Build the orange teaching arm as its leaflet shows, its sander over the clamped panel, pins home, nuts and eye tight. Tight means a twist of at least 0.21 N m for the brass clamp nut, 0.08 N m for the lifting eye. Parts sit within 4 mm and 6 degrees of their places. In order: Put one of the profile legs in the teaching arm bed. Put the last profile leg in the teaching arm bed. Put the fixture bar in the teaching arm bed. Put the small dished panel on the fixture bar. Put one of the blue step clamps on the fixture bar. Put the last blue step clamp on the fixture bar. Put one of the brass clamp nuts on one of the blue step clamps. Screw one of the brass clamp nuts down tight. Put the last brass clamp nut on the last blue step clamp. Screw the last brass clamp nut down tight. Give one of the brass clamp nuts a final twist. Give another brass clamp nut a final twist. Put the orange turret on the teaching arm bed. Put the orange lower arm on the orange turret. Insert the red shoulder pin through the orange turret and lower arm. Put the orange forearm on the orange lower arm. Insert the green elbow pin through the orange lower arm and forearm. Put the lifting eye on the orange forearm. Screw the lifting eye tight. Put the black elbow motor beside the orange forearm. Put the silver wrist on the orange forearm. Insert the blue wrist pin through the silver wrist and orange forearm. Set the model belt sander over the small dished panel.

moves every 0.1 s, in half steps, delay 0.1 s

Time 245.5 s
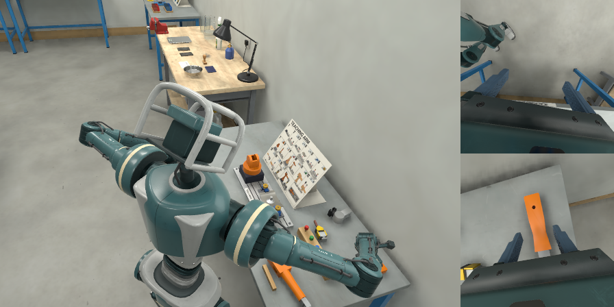C538 R655789432538592512530500405062e600702369 L443764515500600500483500599110e375683499

R521554508
R522552506
R518542505
R511528503
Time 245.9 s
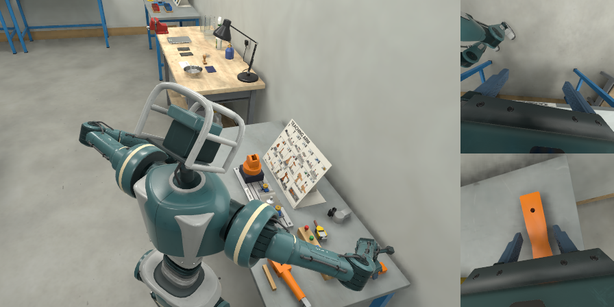C538 R660801434538592512530500405062e598710380 L443764515500600500483500599110e375683499

R504512502
R501504501
hold
hold
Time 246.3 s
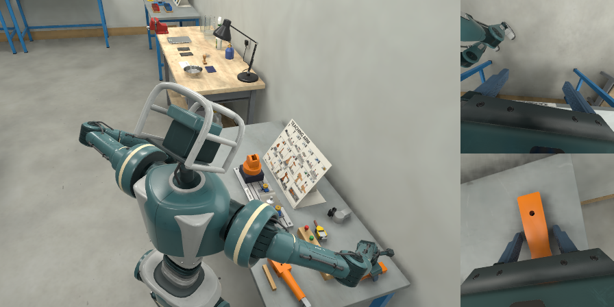C538 R661803434538592512530500405062e598711382 L443764515500600500483500599110e375683499

R501502501500500500460
R501502501501500499460
R503502500501500499460
R500502500501498501460
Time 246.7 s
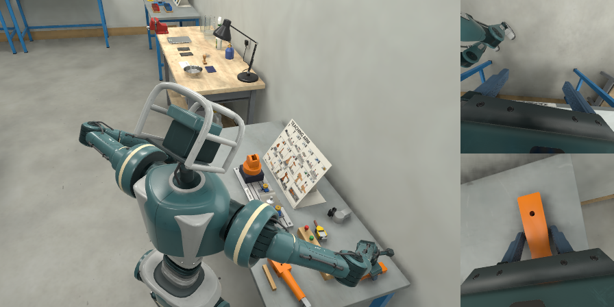C538 R661803434539591512530500405044e598711382 L443764515500600500483500599110e375683499

R499502501501498501460
R499502501500500500490
R499502501500500500490
R499502501501500501490
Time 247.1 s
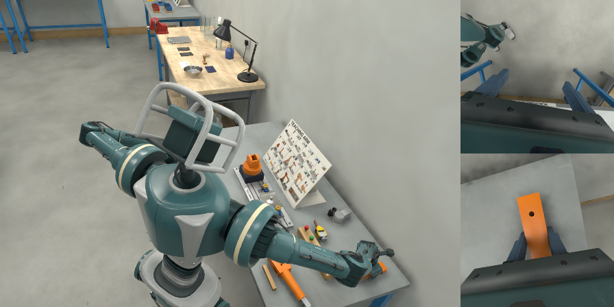C538 R661803434538592512531500405040e598711382 L443764515500600500483500599110e375683499

hold
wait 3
R501490501
R501474501
R503448500
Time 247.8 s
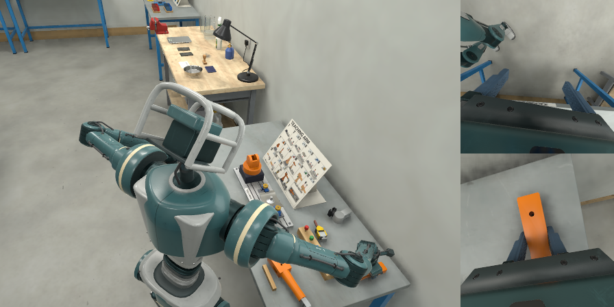C538 R661803434538592512531500405040e598711381 L443764515500600500483500599110e375683499

R500428500
R500408500
R500402500
R500408500499500499500
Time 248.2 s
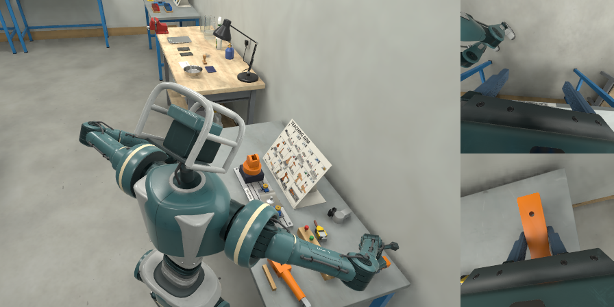C538 R661790434538592512531500405040e600704375 L443764515500600500483500599110e375683499

R500424500
R500444500
R500462500
R497482500
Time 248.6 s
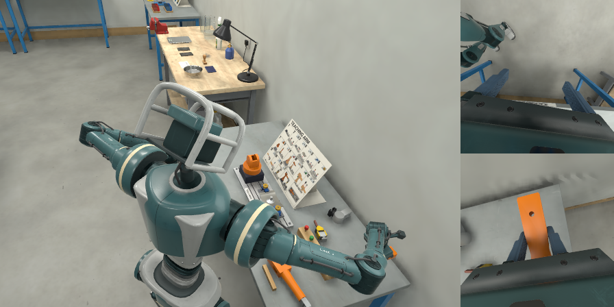C538 R661774434538592512531499405040e601697369 L443764515500600500483500599110e375683499

R500490500
R500496500
hold
hold
B501502500
